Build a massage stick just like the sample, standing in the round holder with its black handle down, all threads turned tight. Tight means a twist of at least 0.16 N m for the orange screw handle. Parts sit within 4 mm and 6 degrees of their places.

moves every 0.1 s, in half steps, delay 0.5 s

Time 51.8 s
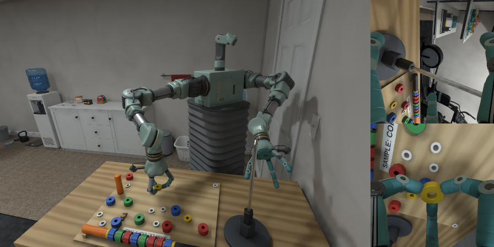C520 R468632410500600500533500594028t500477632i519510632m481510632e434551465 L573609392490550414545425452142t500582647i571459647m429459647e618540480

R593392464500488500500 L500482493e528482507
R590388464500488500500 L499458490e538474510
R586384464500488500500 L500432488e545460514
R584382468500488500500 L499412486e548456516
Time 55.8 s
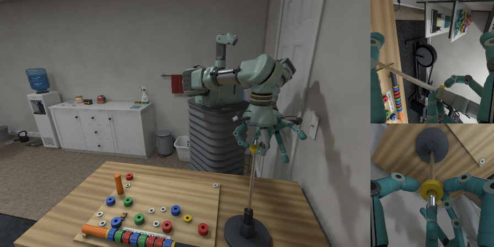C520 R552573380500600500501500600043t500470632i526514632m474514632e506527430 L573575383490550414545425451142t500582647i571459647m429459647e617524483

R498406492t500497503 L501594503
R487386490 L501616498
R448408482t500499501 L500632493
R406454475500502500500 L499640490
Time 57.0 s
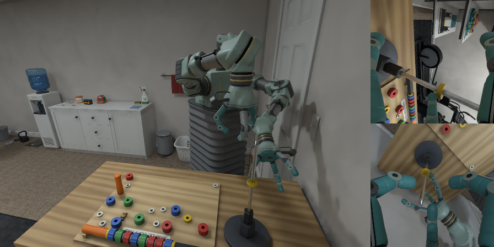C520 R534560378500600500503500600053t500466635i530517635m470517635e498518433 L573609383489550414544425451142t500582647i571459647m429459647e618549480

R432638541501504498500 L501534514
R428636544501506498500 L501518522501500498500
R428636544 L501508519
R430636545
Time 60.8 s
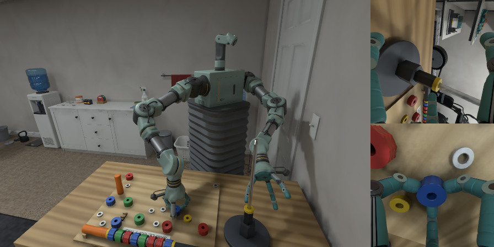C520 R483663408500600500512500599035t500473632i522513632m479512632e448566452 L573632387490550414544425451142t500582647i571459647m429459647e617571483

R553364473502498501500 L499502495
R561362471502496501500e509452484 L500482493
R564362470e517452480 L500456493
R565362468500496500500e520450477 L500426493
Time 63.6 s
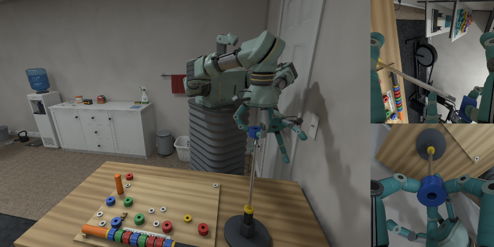C520 R551559380500600501502499600035t500474632i522513632m479513632e509519432 L573575383490551414545425450142t500582647i571459647m429459647e620528483

R506516494
R506524494
R501528494
R499536495 L497502494
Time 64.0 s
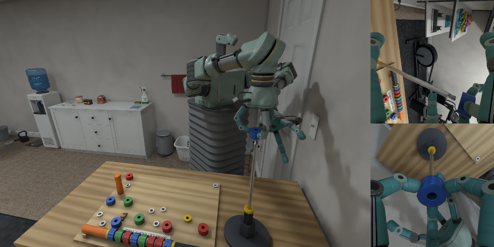C520 R551560380500600500502500600035t500474632i522513632m479513632e510520432 L572574383490550414544425451142t500582647i571459647m429459647e620528483

R499540495t500505498i494497498m506498498
R499542495t500502499i498499499m502499499
R499540495t500499500i501500500m499500500
R499532495t500497500i502501500m498501500
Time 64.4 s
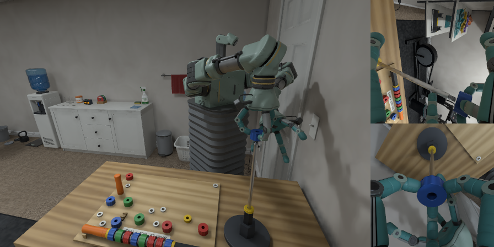C520 R552562380500600500502500600035t500474632i522513632m479513632e510521432 L573575383490551414545425451142t500582647i571459647m429459647e620528483

R501522494t500496500i502501500m497501500
Rt500496500i503502499m497502499
Rt500494504i506503504m493504504
Ri506503504
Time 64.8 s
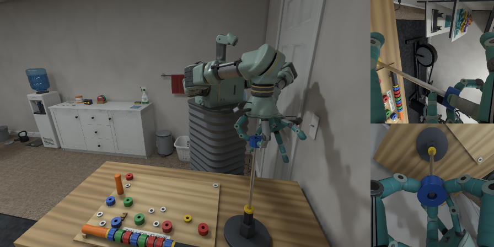C520 R552568380500600500502500600037t500473632i523514633m478513633e507525430 L572575383490551414544425451142t500582647i571459647m429459647e620528483

hold
hold
hold
R499478495 L500528493
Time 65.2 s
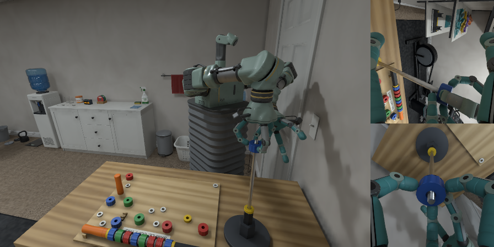C520 R552571380500600500502500600044t500469633i525515632m475515632e507526430 L573575383490551414544425451142t500582647i571459647m429459647e620528483

R499452495t500504497i497498496m503498496 L500558493
R493416496t500506496i496497496m504497496 L500594493
R481398501i496497497m504498497 L500616493
R446418513500498500500t500502499i496498499m504498499 L500630493
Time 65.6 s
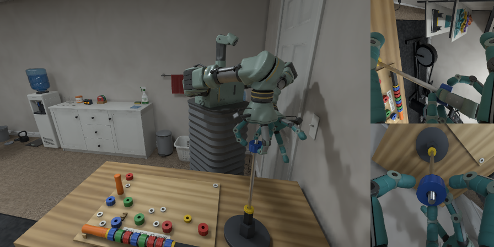C520 R552571380500600500502500600054t500465636i530518636m470518636e507526430 L573575383490551414544425451142t500582647i571459647m429459647e620528483

R407456525500496500500i496498500m504498500 L499636495
R374502533500494500500t500501500 L497638494
R361532537502494501500 L494638494
R365558537502492501500t500502500 L494636494e504594509
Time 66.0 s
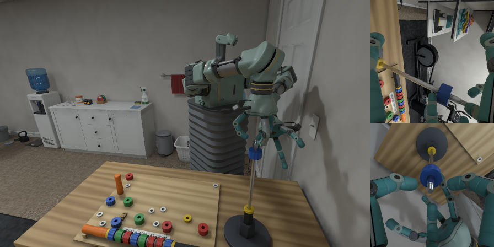C520 R552563380500600500502500600046t500469633i527516633m473516633e508523431 L573583383490551414544425451142t500582647i571459647m429459647e620532482

R378578535502492501500t500502500 L499632495
R394596531500490500500t500502500 L501616494
R406608526501490498500 L505596496
R411618522503490499500 L504572500
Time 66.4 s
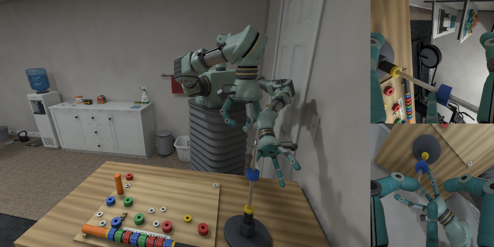C520 R539556384500600500500500600039t500471633i523513633m477514633e497517434 L573603382489551414545425450142t500582647i571459647m429459647e619548480

R411620522503490499500 L503548506
R410622524502488501500 L501528514
R409620526500488500500 L501516522
R409620526500488500500 L500506516
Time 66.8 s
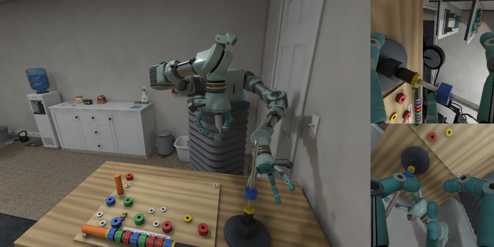C520 R517569391500600499494501600037t500473633i523513633m477513633e470526438 L573624383490550414544425451142t500582647i571459647m429459647e615566482

R409620526500490500500
R410622524500490500500
R411622522500490500500
R411622522501490498500
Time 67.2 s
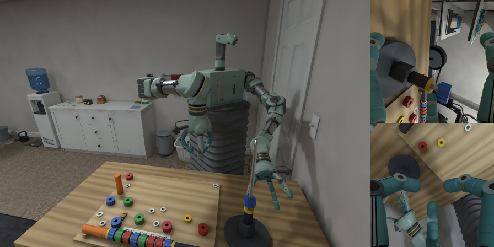C520 R504588395500600500489500599037t500473633i523513633m477513633e456537444 L573629385490550414544425451142t500582647i571459647m429459647e616570483

R410620524500488500500
R411620527500490500500
R409622526500490500500
R412624525500490500500
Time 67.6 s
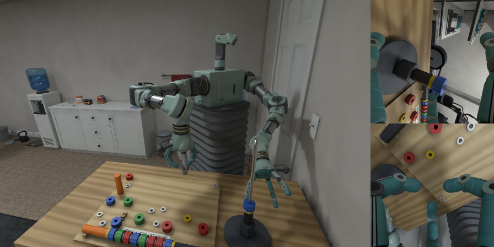C520 R490606400500600500483500599037t500473633i523513632m477513633e446545452 L573629387490550414544425451142t500582647i571459647m429459647e618570483

R411624522500490500500
R413624523500490500500
R415620522500492500500
R426606520
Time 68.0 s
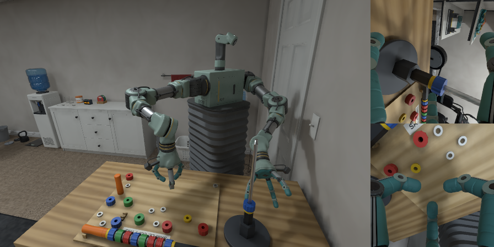C520 R478622404500600500478500598037t500473633i523513632m477513633e440549457 L573629387490550414544425451142t500582647i571459647m429459647e618570483

R441588514500496500500
R464558507
hold
R492514498
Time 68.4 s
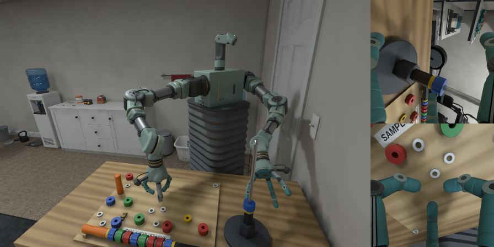C520 R465641408500600500473500596037t500473633i523513632m477513633e437552461 L573629387490550414544425451142t500582647i571459647m429459647e618570483

L500506496
hold
hold
R498530496
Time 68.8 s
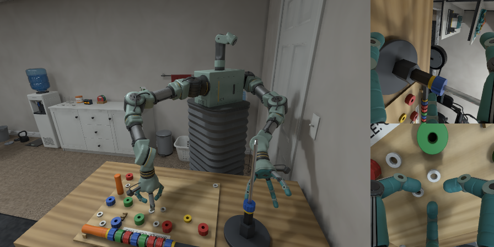C520 R456653411500600500471500596037t500473633i523513633m477513633e437555462 L573629387490550414544425451142t500582647i571459647m429459647e618570483

R497554494
R499568495
R497564494t500504500i496498500m504498500
R498548496t500505500m504497500
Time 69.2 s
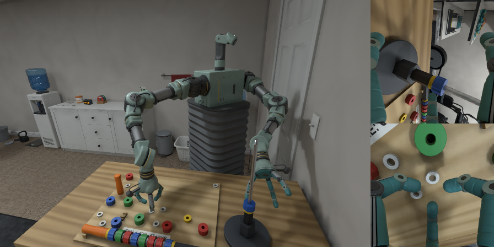C520 R456654411500600500471500596037t500473633i523513633m477513633e437555462 L573629387490550414544425451142t500582647i571459647m429459647e618570483

R496532495i496497500m504497500
Rt500503500i496497500m504497500
Rt500503500i496497500m505498500
Rt500503500i496498500m505498500
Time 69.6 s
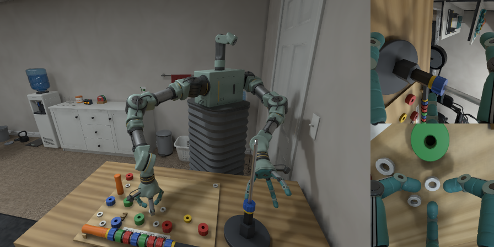C520 R456661411500600500471500596037t500474633i523513633m477513633e439558460 L573629387490550414544425451142t500582647i571459647m429459647e618570483

Rt500504500i495498500m505498500
Rt500500498i498499498m502499498
Rt500502497i495498496m505497496
R498496496i494497496
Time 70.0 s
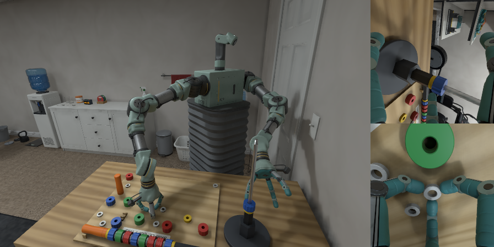C520 R456665411500600500471500596024t500479633i517509633m483510633e441561458 L573629387490550414544425451142t500582647i571459647m429459647e618570483

R498474496i495498497
R503442495
R515410490
R532388484500502500500
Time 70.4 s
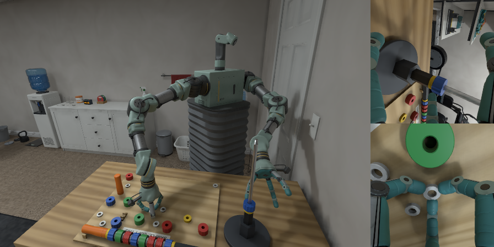C520 R456665411500600500471500596021t500480632i516509632m484509632e441561458 L573629387490550414544425451142t500582647i571459647m429459647e618570483

R552380479502504501500
R569380473502506501500
R580382470502508501500
R584384468501510498500
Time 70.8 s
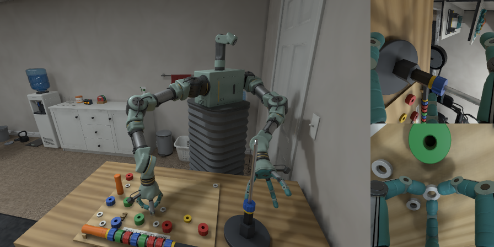C520 R456658411500600500471500596021t500480631i515508632m484509632e438557460 L573629387490550414544425451142t500582647i571459647m429459647e618570483

R586384467501510498500
R586386467501510498500e520472474 Le523496504
R589386466502510501500
R589386466502512501500 L499490495
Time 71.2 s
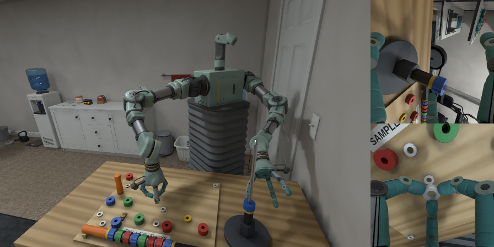C520 R464641408499600500473500596021t500480631i515508632m484509632e436553462 L573629387490550414544425451142t500582647i571459647m429459647e618570483

R591386467502512501500 L500464493
R588386468500512500500 L500430493
R588386468500510500500 L500404493
R588386468500510500500 L499386495
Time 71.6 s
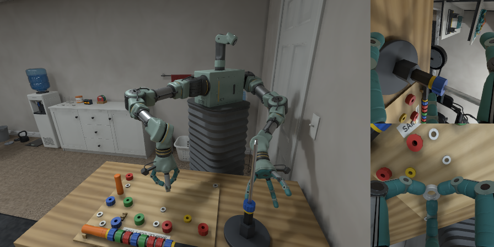C520 R477623404500600500478500597021t500480631i515508632m484509632e439551459 L573629387490550414544425451142t500582647i571459647m429459647e618570483

R591388467501510498500 L499380495e542390499
R591386467501510498500 L499376495
R591386467500512500500 L500378496
R589386466502512501500 L499378495
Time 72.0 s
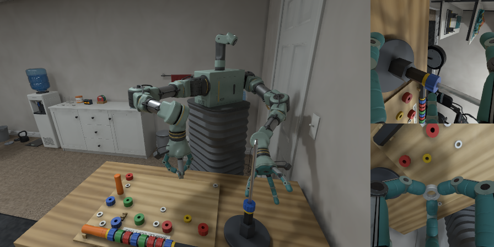C520 R493602399500600500485500599021t500480631i515508632m484509632e448544450 L573621387490550414545425451142t500582647i571459647m429459647e621564482

R591388467502512501500 L499376495
R595392465500510500500 L498384492
R602396464500510500500 L497398485
R609412459500510500500 L497422477
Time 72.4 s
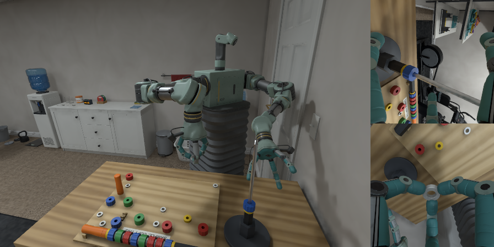C520 R505587395500600500489500599021t500480631i515508632m484509632e456539444 L573604387490550414545425451142t500582647i571459647m429459647e623552481

R621430455500508500500 L496444467
R624458454500508500500 L496466467
R620484456 L497482473
R604510461500504500500
